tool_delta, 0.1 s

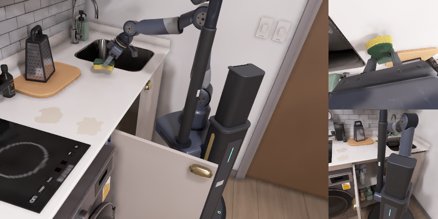R -204 594 1273, -52 85 0, 1 0 -100, 39. Camera 1123, 8 54 84, 99 -15 0

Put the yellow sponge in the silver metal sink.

R504444499504501505497
